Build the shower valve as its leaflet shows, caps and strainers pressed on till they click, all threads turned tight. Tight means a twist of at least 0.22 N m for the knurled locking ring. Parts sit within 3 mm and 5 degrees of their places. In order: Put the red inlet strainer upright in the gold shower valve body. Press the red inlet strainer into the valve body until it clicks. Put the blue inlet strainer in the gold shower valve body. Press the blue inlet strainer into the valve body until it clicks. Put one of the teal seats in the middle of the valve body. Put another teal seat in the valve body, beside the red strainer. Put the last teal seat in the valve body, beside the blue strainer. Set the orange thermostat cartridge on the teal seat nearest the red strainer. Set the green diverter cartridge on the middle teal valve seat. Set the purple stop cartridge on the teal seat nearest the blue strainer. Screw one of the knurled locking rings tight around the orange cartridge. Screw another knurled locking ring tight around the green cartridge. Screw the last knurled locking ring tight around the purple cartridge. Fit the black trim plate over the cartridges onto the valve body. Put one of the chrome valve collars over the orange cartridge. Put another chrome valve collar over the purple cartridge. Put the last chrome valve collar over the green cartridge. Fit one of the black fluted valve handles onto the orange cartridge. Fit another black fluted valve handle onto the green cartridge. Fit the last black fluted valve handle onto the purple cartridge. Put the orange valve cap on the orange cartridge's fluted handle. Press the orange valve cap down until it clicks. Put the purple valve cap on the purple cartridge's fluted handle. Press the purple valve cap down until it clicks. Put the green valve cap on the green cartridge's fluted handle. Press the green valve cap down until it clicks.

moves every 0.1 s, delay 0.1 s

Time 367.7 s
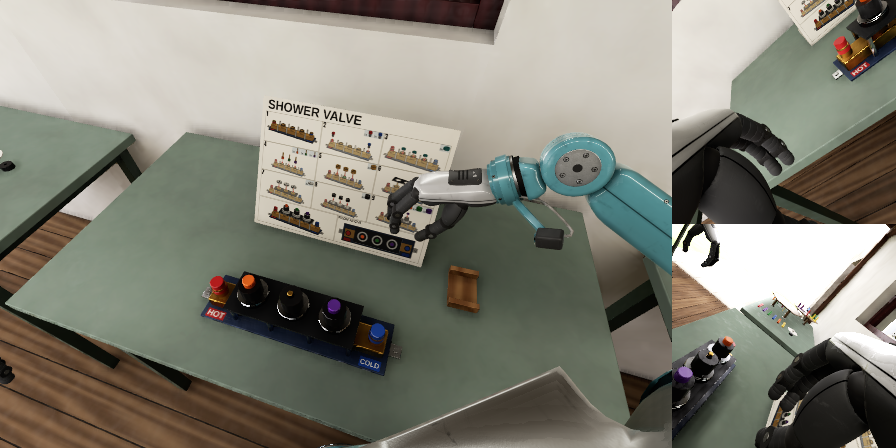C550 R533596331468595504410469531026t514526625i524568626m507567626e619576275 L386616273500600500487500401056t515489624i524418626m506417625e374533187 E481550

R541499504503507492500e514485479
R539497503503506492500e513483481
R536496502503505492500e512483483
R533495501503505491500e510483486
R529494501503504491500e509483488
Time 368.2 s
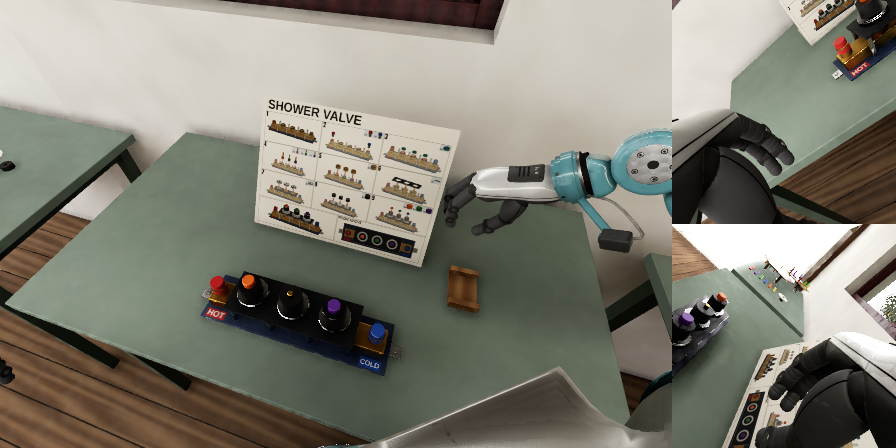C550 R556596334482597513411478540026t514526625i524568626m507567626e627569263 L386615273500600500487500401056t515489624i524418626m506417625e374533187 E481550

R526493501503503492500e508483489
R523493500502502493500e507484491
R520493500502501493500e506485493
R517493500502501494500e504487495
R514494500502501495500e503488496
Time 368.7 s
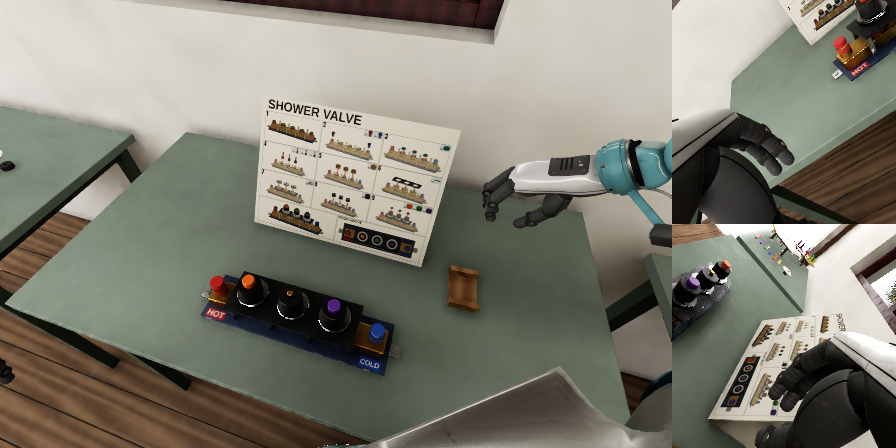C550 R571592334498598519411489544026t514526625i524568626m507567626e631559257 L386615273500600500487500401056t515489624i524418626m506417625e374533187 E481550

R511495500501500495500e503492497
R508496500501500496500e502493499
R505497500e502494498
R503498500500500499500
R501499500500500499500
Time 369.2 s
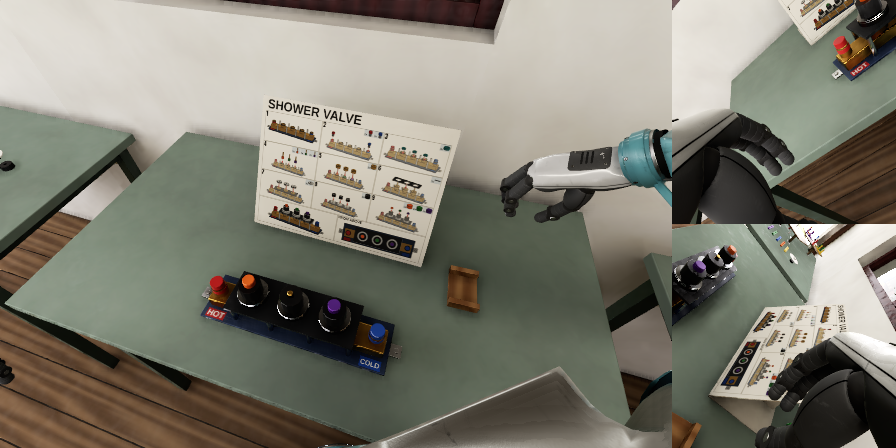C550 R576589334504598521411494544026t514526625i524568626m507567626e632555255 L386615273500600500487500401056t515489624i524418626m506417625e374533187 E481550

hold
R500500500
hold
hold
B499499504
B498498513
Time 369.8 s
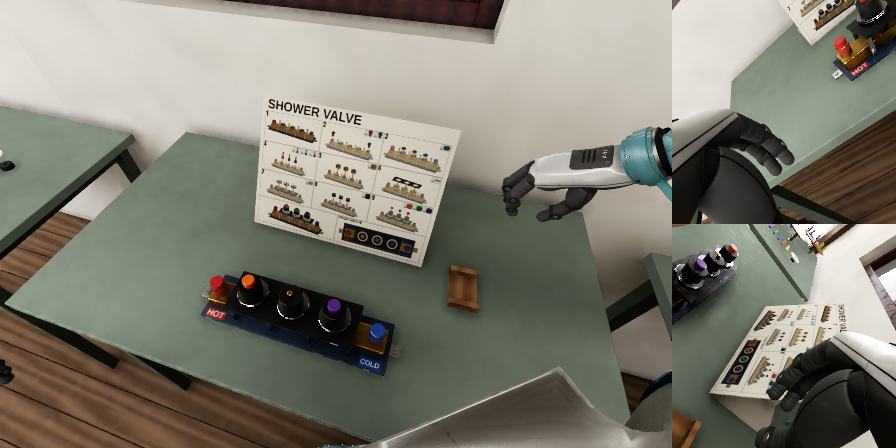C550 R576589334505598521411495544026t514526625i524568626m507567626e632555255 L386615273500600500487500401056t515489624i524418626m506417625e374533187 E481550

B496498525
B495497537
B494495547
B492494556
B491493563
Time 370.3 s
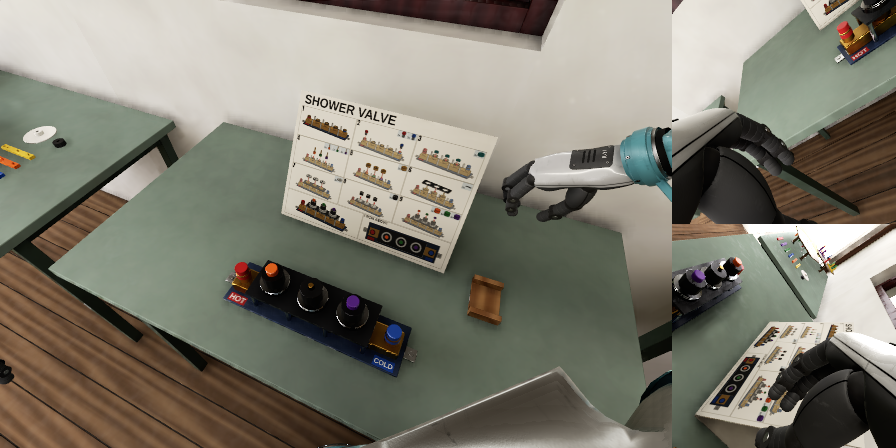C550 R576589334505598521411495544026t514526625i524568626m507567626e632555253 L386615273500600500487500401056t515489624i524418626m506417625e373533190 E481550

B490493568
B490493572
B490492575
B490492575
B490492572
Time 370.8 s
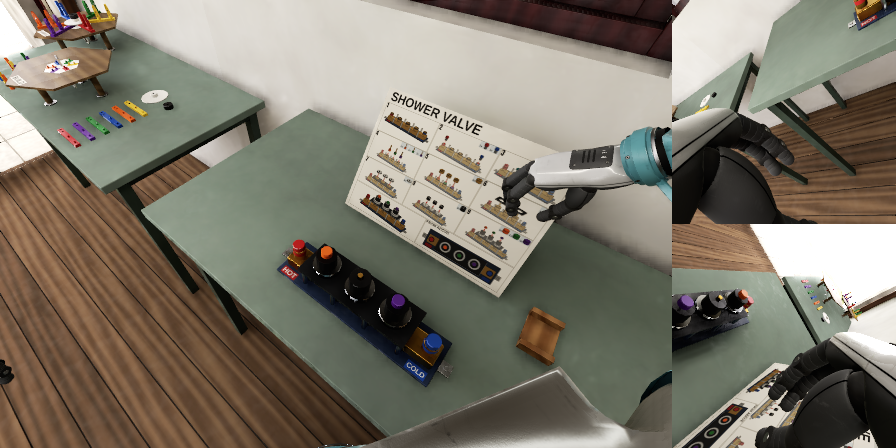C550 R576589334505598520411495544026t514526625i524568626m507567626e633555252 L386615273500600500487500401056t515489624i524418626m506417625e373532191 E481550

B490493568
B491494563
B492494556
B493495547
B495496536
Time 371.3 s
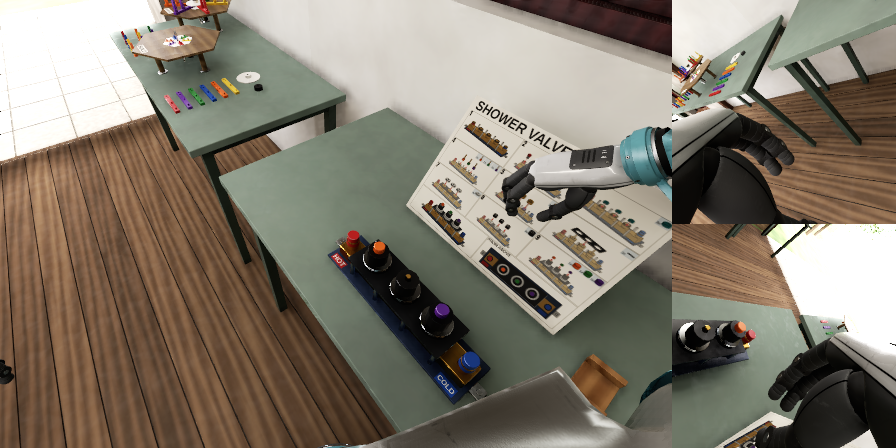C550 R576589334505598520411495544026t514526625i524568626m507567626e632555256 L386615273500600500487500401056t515489624i524418626m506417625e374533187 E481550

B497498525
B498499514
hold
hold
hold
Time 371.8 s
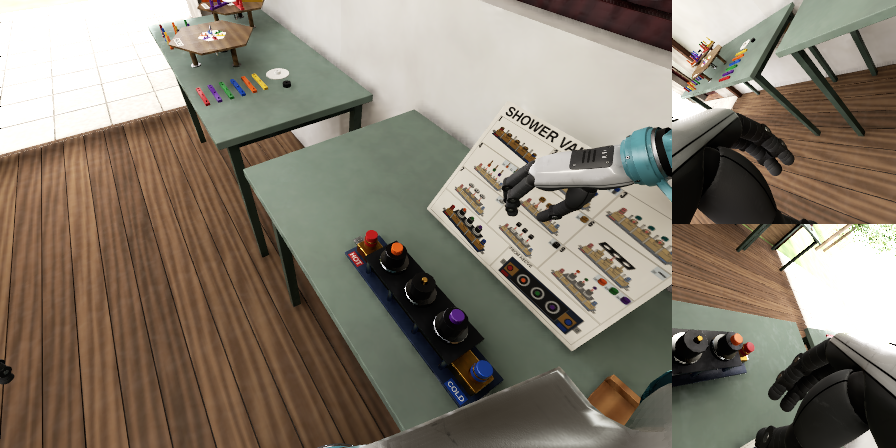C550 R576589334505598521411495544026t514526625i524568626m507567626e632555256 L386615273500600500487500401056t515489624i524418626m506417625e374533187 E481550

hold
hold
hold
E492499
E470496
E438492
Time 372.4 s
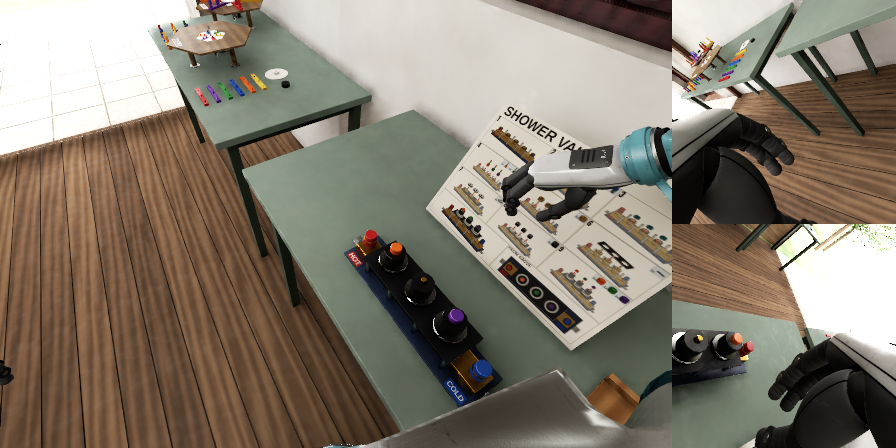C550 R574589336504598521410495543026t514526625i524568626m507567626e632555258 L385615271500600500489500401056t515489624i524418626m506417625e375533185 E480550

E409489
E392487
E395488
E418490
E452494
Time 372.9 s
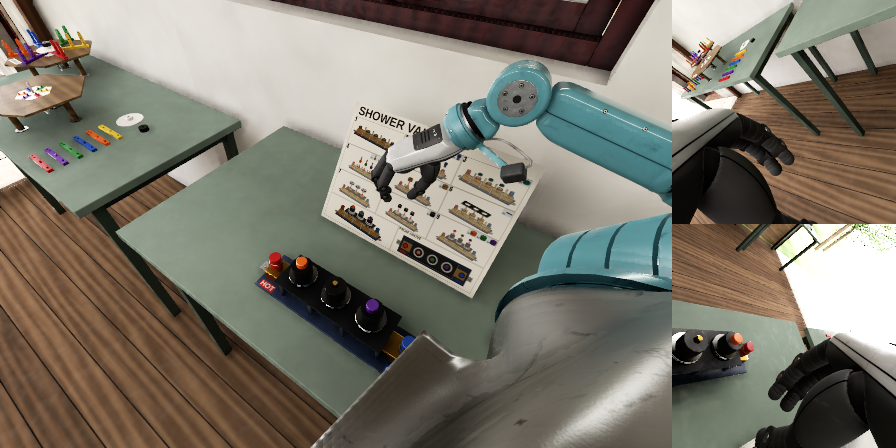C546 R516590357494598520400495494026t514526625i524568626m507567626e603556316 L381616210500600500538500407056t515489624i524418626m506417625e413534129 E452546

hold
hold
hold
hold
hold
hold
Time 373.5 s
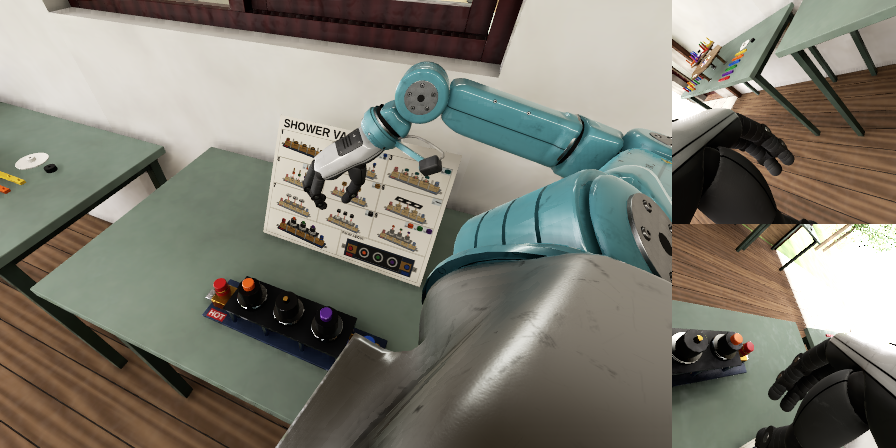C545 R501590357492598519402495483026t514526625i524568626m507567626e593557327 L384617195500600500548500412056t515489624i524418626m506417625e426534119 E445546

R508496507500502500500t501498500i500502500m500502500e501507496
R517491515500504500500t501496500i500504500m500504500e500514493
R526486522500506500500i500503500
R532483528500508500500
R536481531500509500500
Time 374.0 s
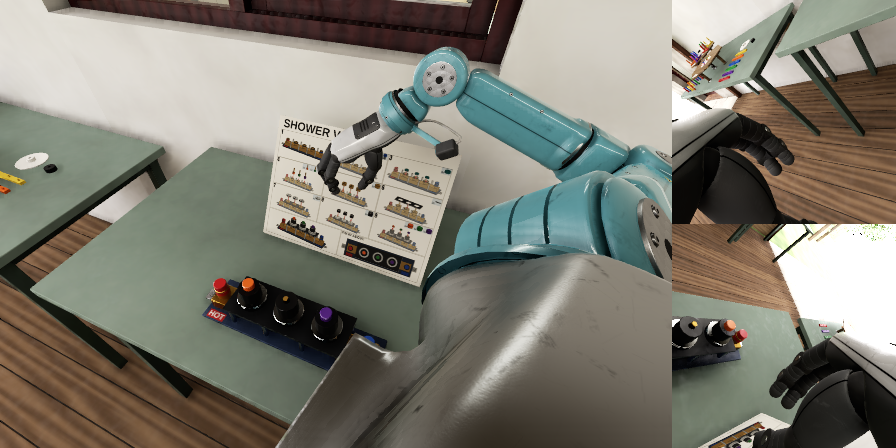C545 R510586365493598520401495489033t515523625i524571626m507571626e593561324 L384617195500600500548500412056t515489624i524418626m506417625e426534119 E445546

R537481532500509500500
R538482533500509499500
R538483533500509499500e501494502
R538485534501510499500e501492503
R538488534501510499500e500492504
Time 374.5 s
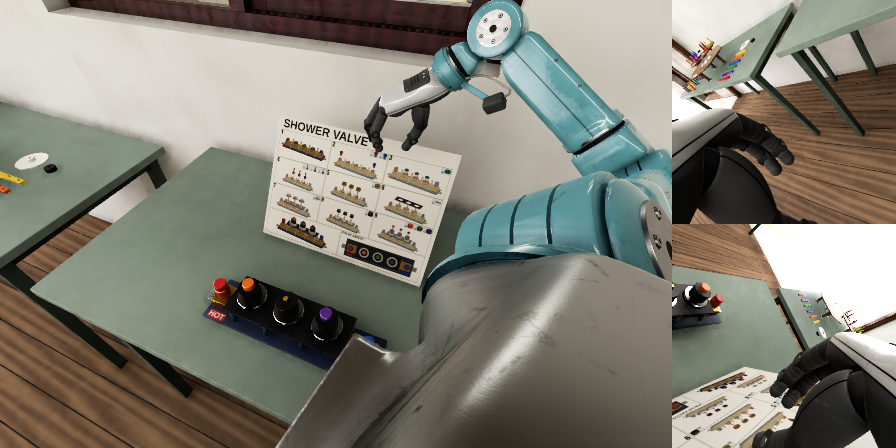C545 R530576382496598520400494506033t515522625i524571626m507571626e594561323 L384617195500600500548500412056t515489624i524418626m506417625e426534119 E445546

R539492535500509500500
R540496535500509500500
R539503535501509499500
R537512534501508499500
R532525530501506499500
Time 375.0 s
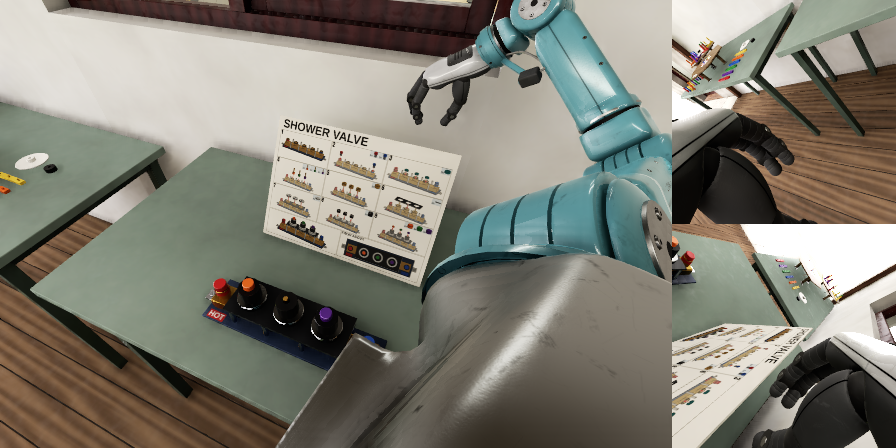C545 R551575401499598521403494523033t515522625i524571626m507571626e593558326 L384617195500600500548500412056t515489624i524418626m506417625e426534119 E445546

R526536525501505499500e499500501
R518545519
R512549514500503499500
R508550511500504500500
R506550510501505500500
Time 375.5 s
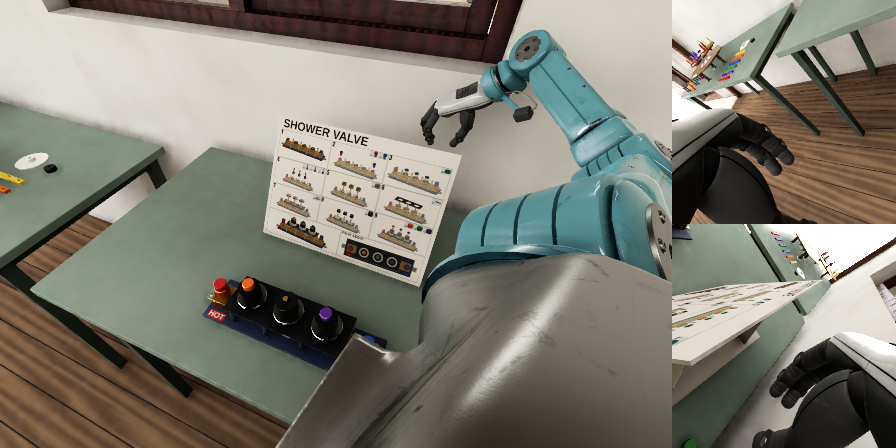C545 R563599412501598521405495531033t515522625i524571626m507571626e591561328 L384617195500600500548500412056t515489624i524418626m506417625e426534119 E445546

R504549509501506500500
R502548509500507500500e493510501
R500547509500508500500e491511502
R499546508500509499500
R498545507501510500500
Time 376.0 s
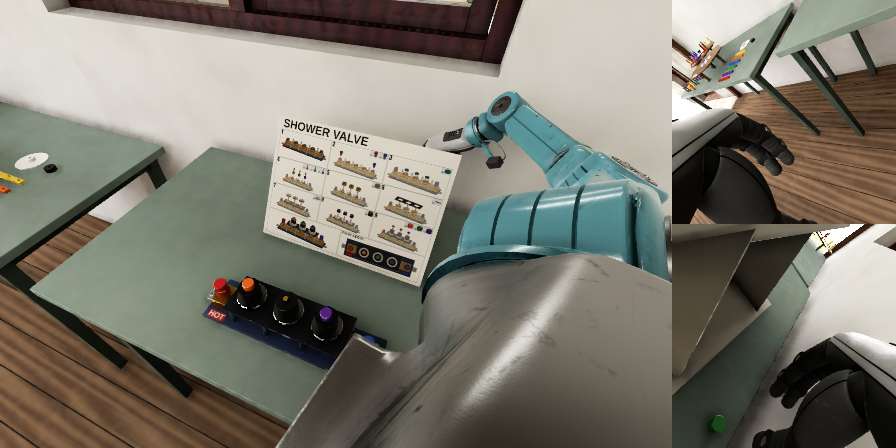C545 R564622416504598521409495542033t515522625i524571626m507571626e587566329 L384617195500600500548500412056t515489624i524418626m506417625e426534119 E445546

R497542507501511500500
R497535505500509500500
R497525504500507500500
R498514502
hold
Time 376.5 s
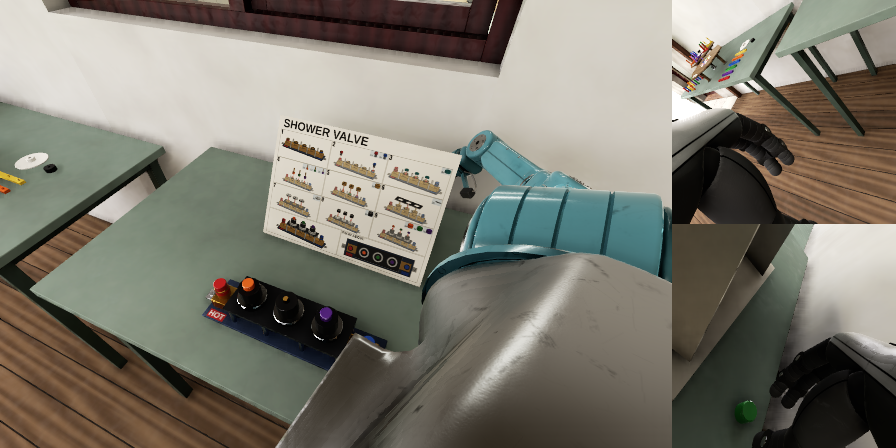C545 R563641419507598520417495556033t515522625i524571626m507571626e580575331 L384617195500600500548500412056t515489624i524418626m506417625e426534119 E445546

hold
hold
hold
R495509502
R490518505
R491523505
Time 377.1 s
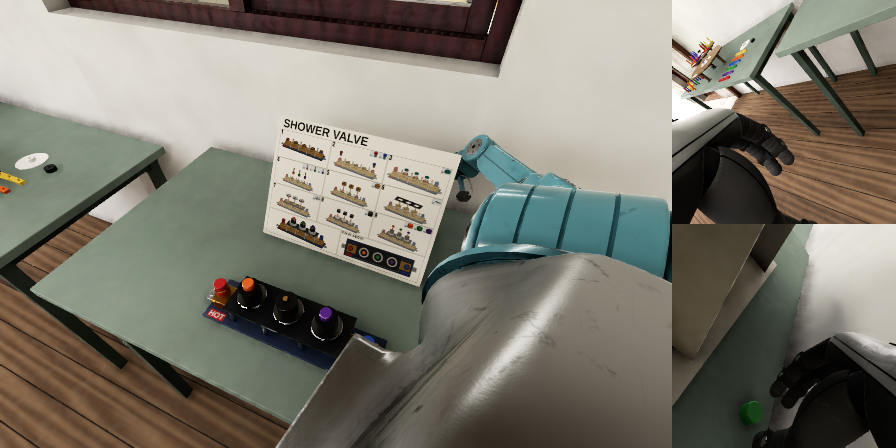C545 R560645420507598520417495556033t515522625i524571626m507571626e575577333 L384617195500600500548500412056t515489624i524418626m506417625e426534119 E445546

R495521503
R499513500
hold
R500501500
hold
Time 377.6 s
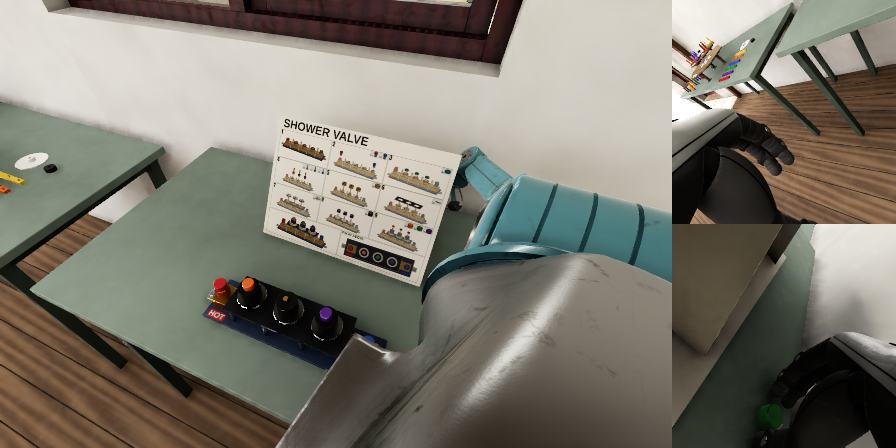C545 R559651421507598520417495556033t515523625i524571626m507571626e570579335 L384617195500600500548500412056t515489624i524418626m506417625e426534119 E445546

hold
Rt500506500i500496500m500496500
Rt500508500i500494500m500494500
Rt500508500i500494500m500494500
Rt500507499i500494499m500494499
Rt500507499i500494499m500494499
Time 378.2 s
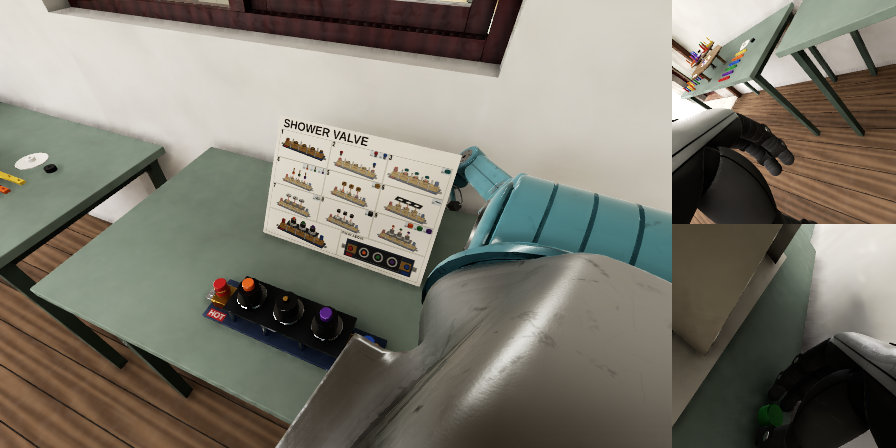C545 R559651421507598520417495556021t515529625i524565626m507565626e570579335 L384617195500600500548500412056t515489624i524418626m506417625e426534119 E445546

Rt500506500i500495500m500494500
Rt500502499i499500500m500499500
Rt501507497i499499499m499498498
Rt501513495i499496498m499495497
Rt501514496i499495498
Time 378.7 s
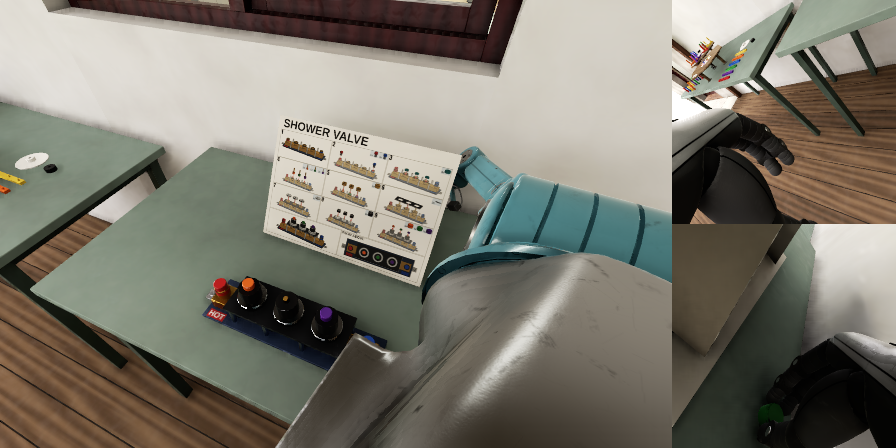C545 R559651421507598520417495556016t515531625i524563625m506563626e570579335 L384617195500600500548500412056t515489624i524418626m506417625e426534119 E445546

R501498500t501512497m500494498
R503489498t501511497i499495499
R506478496500499500500
R511466492500497500500m500493497
R514458490500495500500
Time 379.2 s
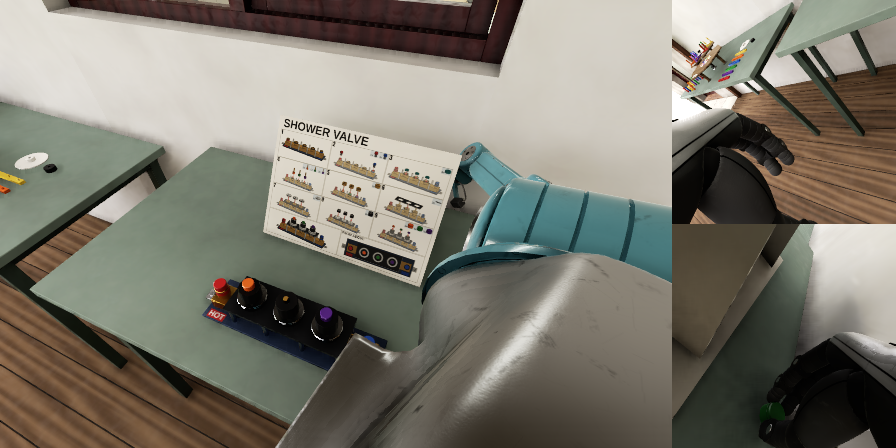C545 R561645420507598520416495555014t515533624i524563625m506563625e578576331 L384617195500600500548500412056t515489624i524418626m506417625e426534119 E445546

R515455489500494500500
R515456488500495500500e527478488
R515455488500495500500
R515454489499495500500
R513454489499495500500
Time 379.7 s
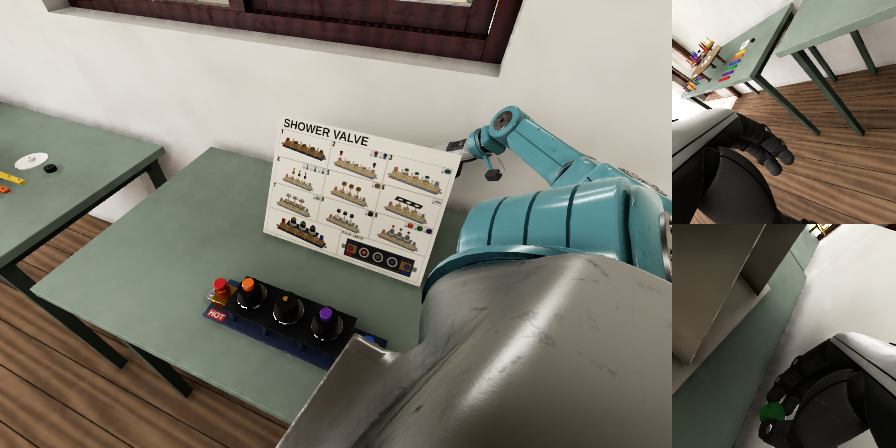C545 R568623414506598521412495547014t515533624i524562625m506563625e590567325 L384617195500600500548500412056t515489624i524418626m506417625e426534119 E445546

R508453489500495500500
R502452489500496500500
R496451490t499511497i499494498m500494498e504495497
R487452491499499500500
R479454493e497498505
